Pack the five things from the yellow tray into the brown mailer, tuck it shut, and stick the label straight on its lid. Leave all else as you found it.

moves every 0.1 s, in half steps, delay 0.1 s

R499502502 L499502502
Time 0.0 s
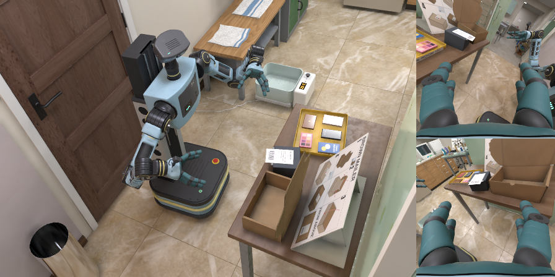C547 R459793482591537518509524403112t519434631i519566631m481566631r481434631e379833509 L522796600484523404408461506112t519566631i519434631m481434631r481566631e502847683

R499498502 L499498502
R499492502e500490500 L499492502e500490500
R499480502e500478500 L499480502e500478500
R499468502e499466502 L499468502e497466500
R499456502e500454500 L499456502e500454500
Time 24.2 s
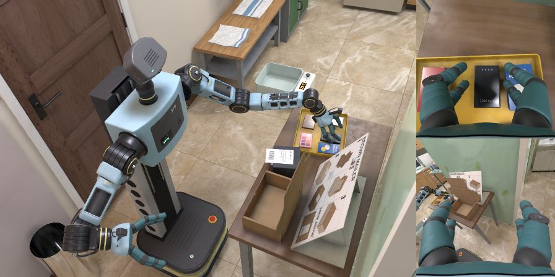C547 R439736378592537510501524403112t519434631i519566631m481566631r481434631e362776411 L607824544554582479465500406061t519538631i519461631m481461631r481543633e503788571

L496518508
L499522509r500496498
L499522509r500495499
L498522507r500494499
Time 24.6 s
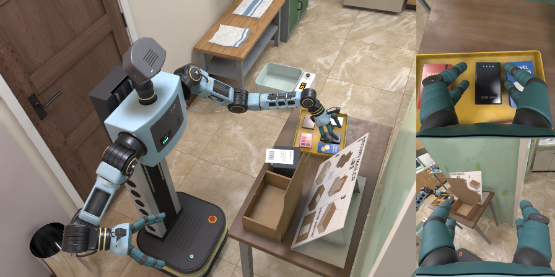C547 R439736378592537510501524403112t519434631i519566631m481566631r481434631e362776411 L607824545554581478465498406061t519538631i519461631m481461631r481544631e503788571

Lr500492500
L499520504r500491501
hold
Lr500499501
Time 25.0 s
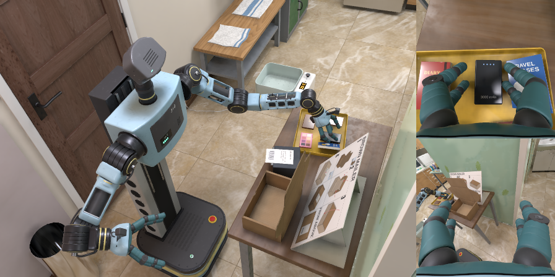C547 R439736378592537510501524403112t519434631i519566631m481566631r481434631e362776411 L607827546553582479465499406061t519538631i519461631m481461631r481538630e502788571

Lr500502500
Lt500495500i500505500m500505500r500495500
hold
Lt500495500i500505500
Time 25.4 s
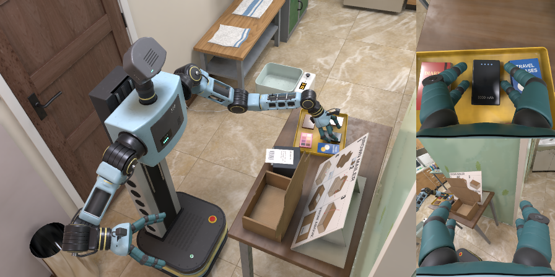C547 R439736378592537510501524403112t519434631i519566631m481566631r481434631e362776411 L607827546554582480465500407060t519538631i519462631m481462631r481537631e502788571

Lt500495500i500505500m500505500r500495500
Lt500496500i500505500m500500501r500500501
Lt500498500i500503500m500504500r500496500
Lt500494499i500510499m500512499r500488498
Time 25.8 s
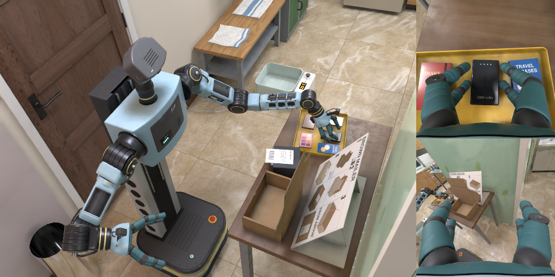C547 R439736378592537510501524403112t519434631i519566631m481566631r481434631e362776411 L607827546554582480464500407046t519531631i519468631m481465631r481534631e502788571

Lt500489497i500518496m500521496r500479495
Lt500486496i500522493m500526493r500474492
Lt500504501i500494501m500505500r500497500
L500504500i500487503m500506500
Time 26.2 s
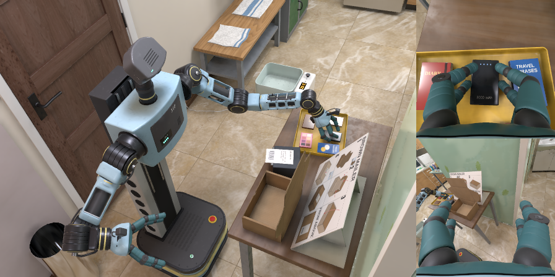C547 R439736378592537510501524403112t519434631i519566631m481566631r481434631e362776411 L607827546554582480464500407017t519519628i519486627m481466631r481531631e502788571

Lm500507500
Lm500508500r500495500
Lm500509499r500494500
Lm500509499r500493500
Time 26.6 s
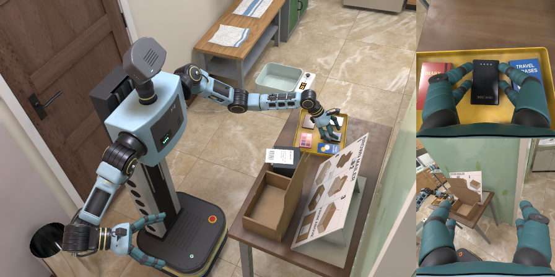C547 R439736378592537510501524403112t519434631i519566631m481566631r481434631e362776411 L607827546554582480465500407042t519529631i519471631m481466631r481533631e502788571

L500502500m500510499
L498498501m500511499r500492499
L495480498m500512499r500491499
L489458493m500512499r500490499
L477438483m500513498r500489498e496502512
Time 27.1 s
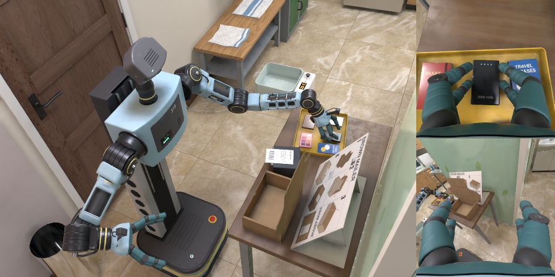C547 R440736378592537510501524403112t519434631i519566631m481566631r481434631e362776411 L606824545554582480464500407043t519529631i519471631m481467632r481534632e502789571

L462430469500502500500r500488498
L443430452m500513497r500487498
L428432438m500514497r500486498
L416438428501502502500
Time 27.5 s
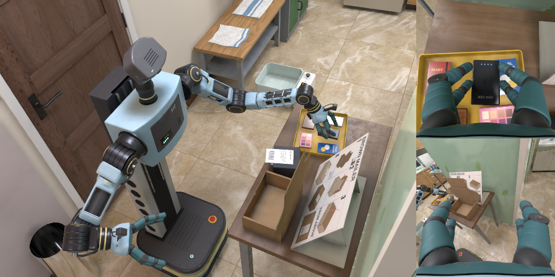C547 R439736378592537510501524403112t519434631i519566631m481566631r481434631e362776411 L600814540554582480464500407043t519529631i519471631m481468632r481534632e501790573

L407444422501504502500m500515497r500485497
L401452416r500484497
L400458412499504503500
L399466410m500516496r500483496
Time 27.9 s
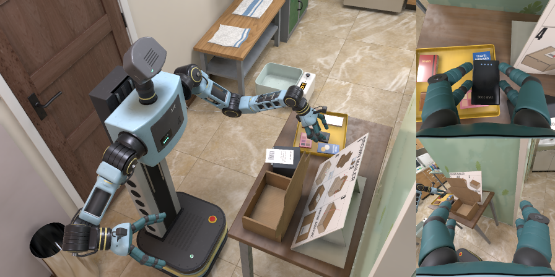C547 R439736378592537510501524403112t519434631i519566631m481566631r481434631e362776411 L585804527553582479463501407043t519529631i519471631m481468632r481534632e496794571

L400470408499504504500m500517496r500482496e484514467
L401476405501504504500r500481496
L403480402501504504500m500518496
L405484397501506502500r500480495
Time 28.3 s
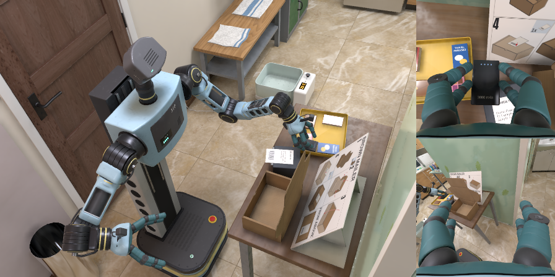C547 R439736378592537510501524403112t519434631i519566631m481566631r481434631e362776411 L569799512552583479461501408043t519529631i519471631m481467631r481533632e493797566

L408488394499506503500m500519495
L411492391499506503500r500479495
L417496389499506504500m500520495r500479495e490498434
L422502385m500521495r500478494e491492431
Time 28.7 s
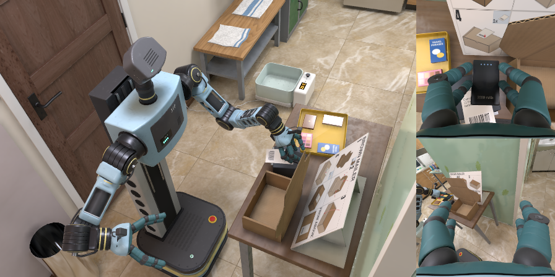C547 R439736378592537510501524403112t519434631i519566631m481566631r481434631e362776411 L554798494551583477459500409043t519529631i519471631m481467631r481533631e490799556

L430506383501506502500
L439510379501506502500m500522495r500477494
L447516377501508502500r500477494
L456520373499508503500m500523494r500476494
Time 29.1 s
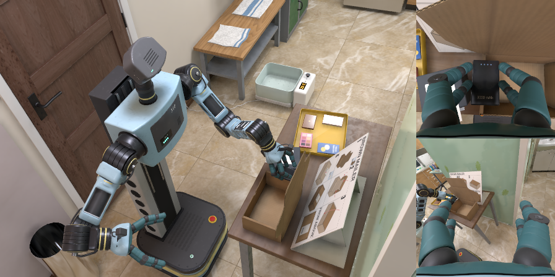C547 R439736378592537510501524403112t519434631i519566631m481566631r481434631e362776411 L543799474549584477456501410043t519529631i519471631m481467631r481533631e489797545

L464522377499506503500m500524494
L476516411r500475493
Lm500525494
L495504485r500474493
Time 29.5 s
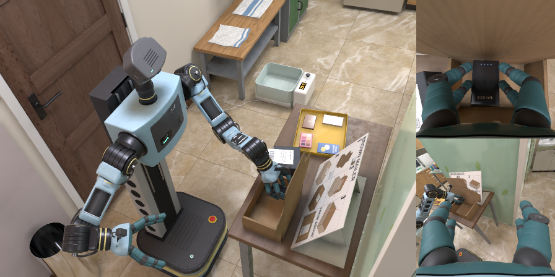C547 R439736377592537510501524403112t519434631i519566631m481566631r481434631e362776411 L538802456547585476454501411043t519529631i519471631m481467631r481533631e486792532

Lm500526493
Lr500473492
L499502503500502500500m500527493
Lr500472492
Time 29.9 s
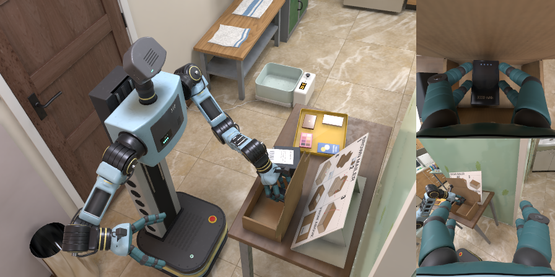C547 R439736378592537510501524403112t519434631i519566631m481566631r481434631e362776411 L537802455547585475453500411043t519529631i519471631m481467631r481532631e486792530

Lm500528492
Lm500529492r500471492
Lr500471491
Lm500530491r500470491
L501500504
Lm500531491r500469491
hold
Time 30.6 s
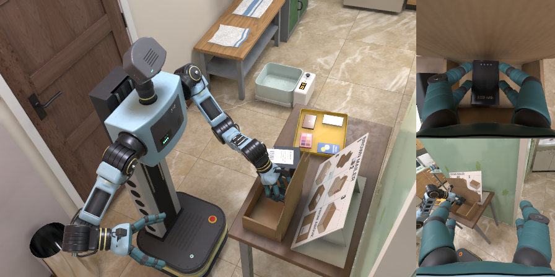C547 R439736378592537510501524403112t519434631i519566631m481566631r481434631e362776411 L538802455547585475453500412043t519529631i519471631m481467631r481532631e486792530

Lm500532490r500468490
hold
Lm500533490r500467490
hold
L499518503r500467489e503504509
L499548504m500534489r500466489
L499574504
